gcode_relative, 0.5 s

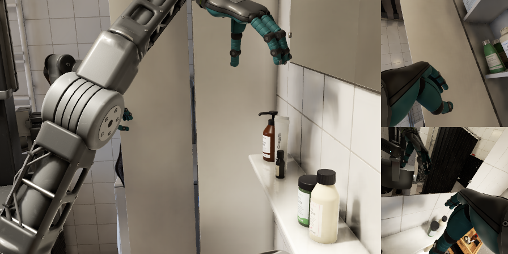R 528 -156 1460, 24 0 -97, 48 -87 12, 96, tips 15 -12 123, 21 106 124, 4 106 125, -13 107 122. L 342 595 1181, 73 33 -60, -35 -57 -74, 30, tips 15 -24 125, 21 -69 125, 4 -69 125, -12 -70 122. Base. Camera 207 -848 1523, 25 94 -25, 96 -26 -4

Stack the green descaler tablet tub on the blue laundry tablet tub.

T2 G91 G1 X50.6 Y-24.9 Z-91.0 A9.3 B17.8 C-21.6 S28.0
T2 M100 (thumb) 0.1 -1.3 0.0
T2 M100 (index) 0.0 0.0 -0.6
T2 M100 (middle) 0.0 1.7 -0.5
